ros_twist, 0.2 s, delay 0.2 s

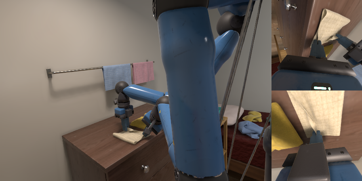R 519 50 213, 4 0 -100, 0 100 0, 3. L 386 32 214, 65 -11 -75, 76 14 63, 2. Base. Camera -98 546 558, 70 -69 -18, -71 -70 -10

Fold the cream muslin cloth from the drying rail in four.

right_twist: {linear: {x: 0.002, y: -0.008, z: -0.001}, angular: {x: 0.00, y: 0.00, z: 0.00}}
right_gripper: {position: 0.000}
left_twist: {linear: {x: -0.006, y: -0.012, z: 0.000}, angular: {x: 0.00, y: 0.00, z: 0.00}}
left_gripper: {position: 0.000}
cmd_vel: {linear: {x: 0.000, y: 0.000}, angular: {z: 0.00}}
